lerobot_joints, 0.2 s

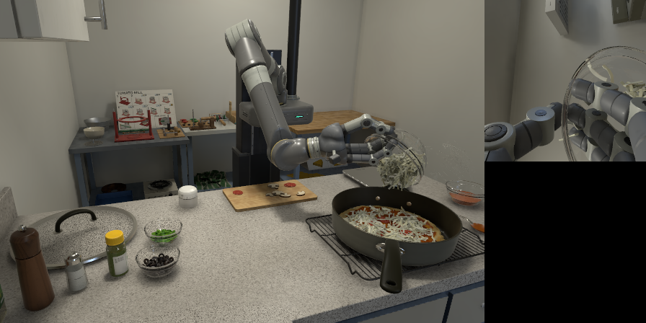R joints 40 61 29 98 64 95 5, 724 64 1194, 51 82 27, -5 34 -94, 0, tips 0 -10 174, 30 14 176, 0 11 179, -30 16 180. Torso joints 889. Base. Camera 1430 -557 1415, -90 28 -33, 30 95 0
{"j1.pos": 39.7, "j2.pos": 61.3, "j3.pos": 28.9, "j4.pos": 98.4, "j5.pos": 64.2, "j6.pos": 94.6, "j7.pos": 5.3, "grip.pos": 0, "thumb_x.pos": 0.0, "thumb_y.pos": -9.9, "thumb_z.pos": 174.1, "index_x.pos": 30.3, "index_y.pos": 13.7, "index_z.pos": 175.6, "middle_x.pos": 0.0, "middle_y.pos": 10.7, "middle_z.pos": 179.4, "ring_x.pos": -30.3, "ring_y.pos": 16.2, "ring_z.pos": 179.9, "t1.pos": 889.1, "forward.pos": 0.0, "left.pos": 0.0, "turn_left.pos": 0.0}

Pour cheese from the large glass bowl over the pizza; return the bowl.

{"j1.pos": 39.8, "j2.pos": 61.5, "j3.pos": 29.0, "j4.pos": 98.4, "j5.pos": 64.2, "j6.pos": 94.9, "j7.pos": 5.3, "grip.pos": 0, "thumb_x.pos": 0.0, "thumb_y.pos": 16.0, "thumb_z.pos": 158.9, "index_x.pos": 30.3, "index_y.pos": 3.4, "index_z.pos": 171.6, "middle_x.pos": 0.0, "middle_y.pos": -9.1, "middle_z.pos": 170.4, "ring_x.pos": -30.3, "ring_y.pos": -5.4, "ring_z.pos": 171.0, "t1.pos": 889.3, "forward.pos": 0.0, "left.pos": 0.0, "turn_left.pos": 0.0}
